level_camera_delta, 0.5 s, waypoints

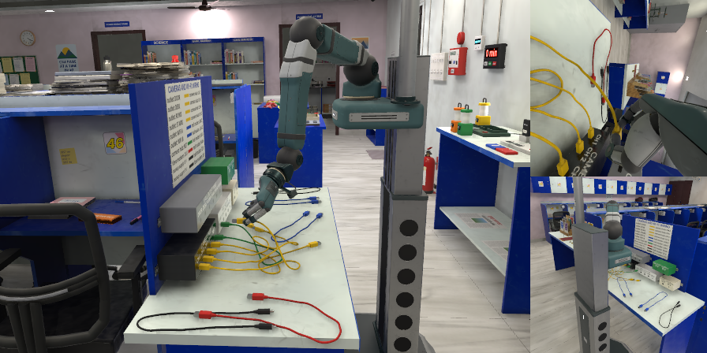R -74 400 1103, -76 64 -8, 9 -1 -100, 3, tips 19 34 107, 18 59 109, 6 45 63. Base. Camera 546, -1 24 97, 100 3 0

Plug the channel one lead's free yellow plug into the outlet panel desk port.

R466495522500507501497t501517491i504483489m500500500 B500500500
